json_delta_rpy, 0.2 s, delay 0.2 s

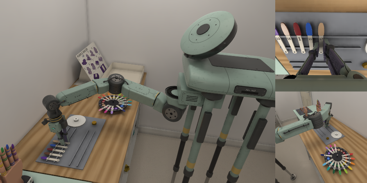R 813 144 30, -13 0 -99, -3 -100 0, 11. Base. Camera 358 928 853, 7 -86 -50, -99 -12 7

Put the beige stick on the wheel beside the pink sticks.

{"arm": {"position": {"x": -7.0, "y": -21.5, "z": 26.3}, "rotation": {"roll": -0.1, "pitch": -0.2, "yaw": 2.1}, "grip": 0.07}}
